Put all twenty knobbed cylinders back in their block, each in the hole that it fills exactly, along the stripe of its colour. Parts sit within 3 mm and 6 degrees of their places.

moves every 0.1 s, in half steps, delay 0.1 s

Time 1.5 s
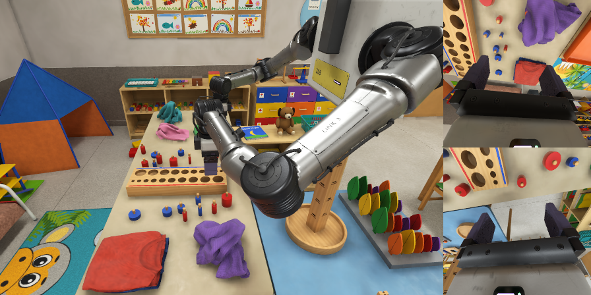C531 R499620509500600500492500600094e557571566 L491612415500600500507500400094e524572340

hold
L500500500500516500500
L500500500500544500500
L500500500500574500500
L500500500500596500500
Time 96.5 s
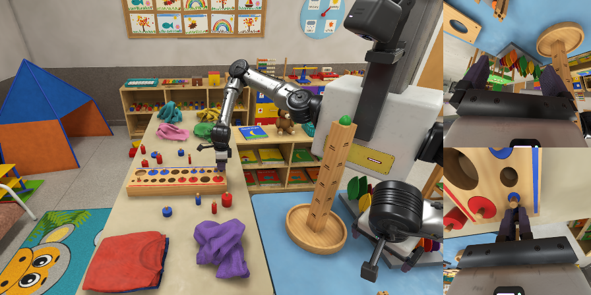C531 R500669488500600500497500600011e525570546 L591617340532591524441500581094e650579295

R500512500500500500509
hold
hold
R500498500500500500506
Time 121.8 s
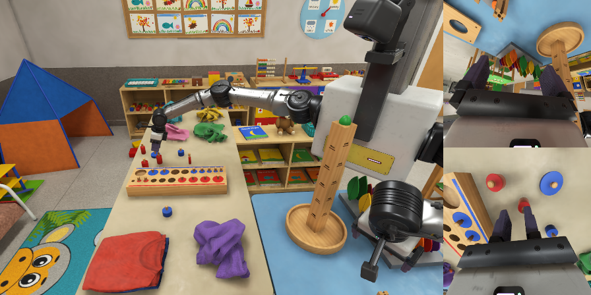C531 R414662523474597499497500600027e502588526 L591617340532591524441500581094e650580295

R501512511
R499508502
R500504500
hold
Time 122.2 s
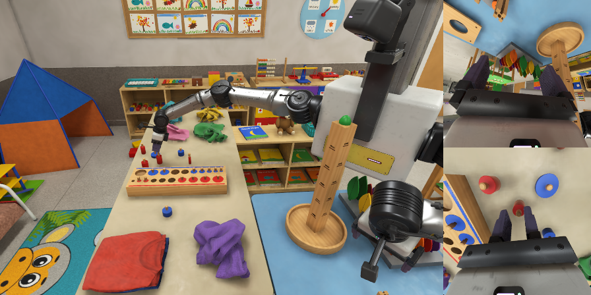C531 R414664526472596499497500600027e502589526 L591617340532591524441500581094e650580295

hold
hold
R500506500
R500512500
R500520500
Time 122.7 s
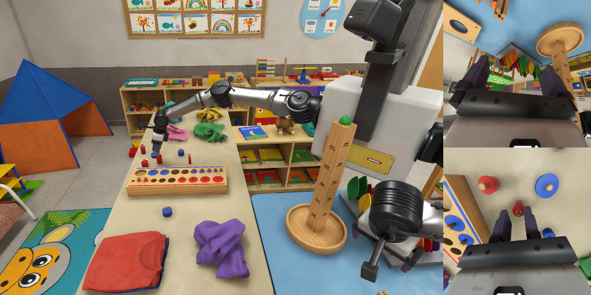C531 R414665526472596499497500600027e502589526 L591617340532591524441500581094e650580295

R500522500500500500492
R500524500
R500524500
R500520500
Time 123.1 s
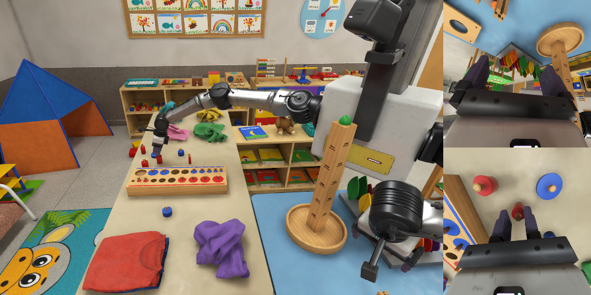C531 R414669526473596499497500600025e501591524 L591617340532591524441500581094e650580295

R502516501
hold
R500504500
hold
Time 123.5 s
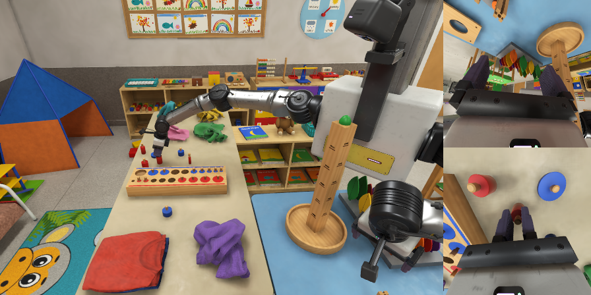C531 R414672526472596499497500600019e501593523 L591617340532591524441500581094e650580295

R500500500500500500482
hold
hold
hold
hold
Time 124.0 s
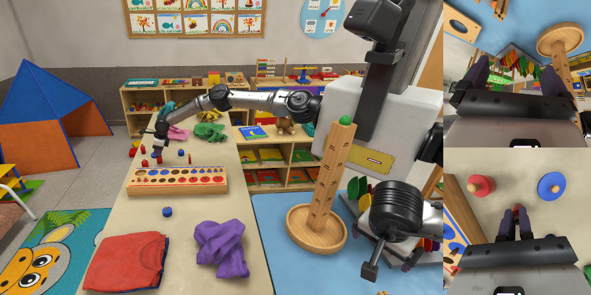C531 R414672526472596499497500600012e501593523 L591617340532591524441500581094e650580295

hold
R500494500
R500482500
R500464494
R502448488
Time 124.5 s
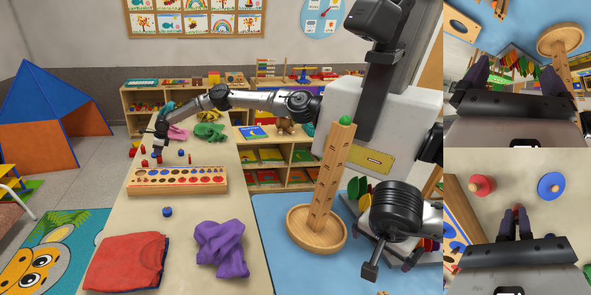C531 R414671526473596499497500600011e501592524 L591617340532591524441500581094e650580295

R507440471
R515436454
R519442435
R523450421
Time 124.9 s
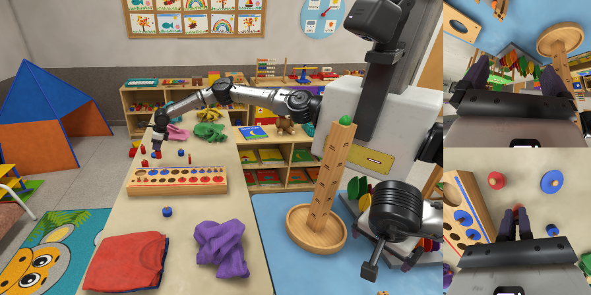C531 R416659520472596500497500600011e504585529 L591617340532591524441500581094e650580295

R525462411
R528472408
R528484406
R527494404
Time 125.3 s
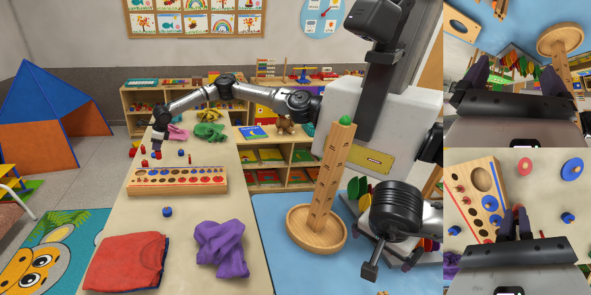C531 R421651503472596500497499600011e507582532 L591617340532591524441500581094e650580295

R527500404
R526502406
R526506414
R522514425
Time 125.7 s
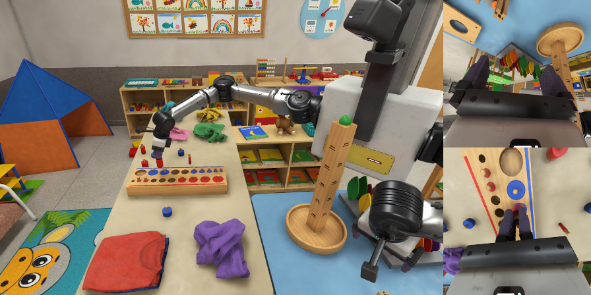C531 R427650484472596500497500600011e504584529 L591617340532591524441500581094e650580295

R517522442
R512526464
R506524481
R502518492
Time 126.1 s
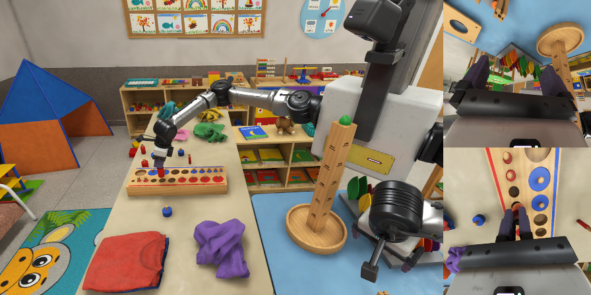C531 R430654471472596499497500600011e501587525 L591617340532591524441500581094e650580295

R501512498
R500506500
hold
hold
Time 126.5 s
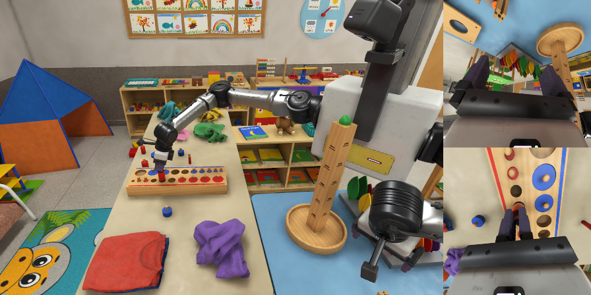C531 R431656470472596499497500600011e501588524 L591617340532591524441500581094e650580295

hold
R500500500
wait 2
R500504500
R500508500
R500512500
R500514500
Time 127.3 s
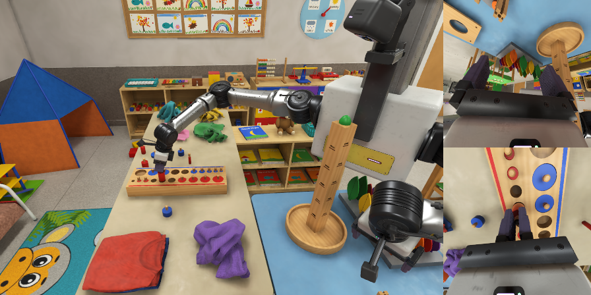C531 R431658470473596499497500600011e501589524 L591617340532591524441500581094e650580295

R500522500
R500530500
R500530500
R500528500
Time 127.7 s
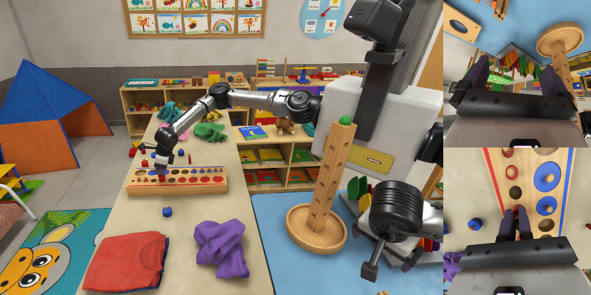C531 R431663470473596499497500600011e500590523 L591617340532591524441500581094e650580295

R500524500
R500524500
R500522500
R500520500500500500510
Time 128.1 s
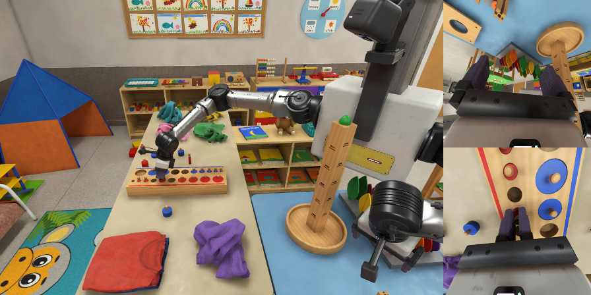C531 R431668470473596499497500600011e499592521 L591617340532591524441500581094e650580295

R500512500500500500508
hold
hold
hold
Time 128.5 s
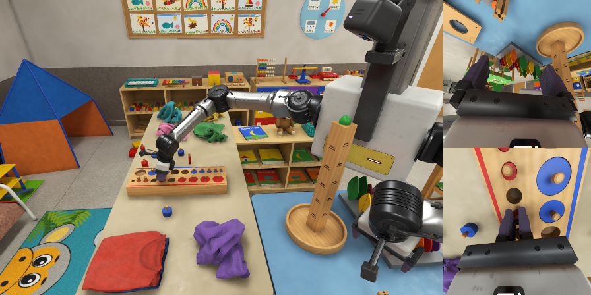C531 R431670470473596499497500600013e499593521 L591617340532591524441500581094e650580295

R500500500
R500496500500500500508
R500484500
R501472496
R508470475500500494500
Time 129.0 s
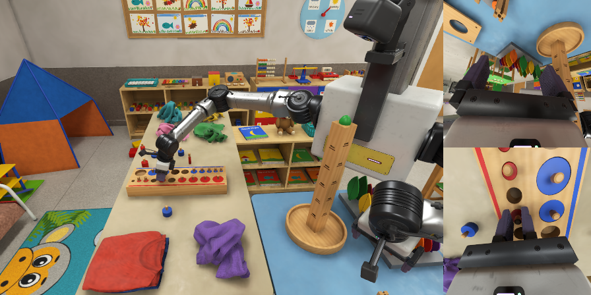C531 R431669470473596499497500600019e499592521 L591617340532591524441500581094e650580295

R516476451500500487500
R526486420501500485500
R532494403501500485500
R535502398501500484500
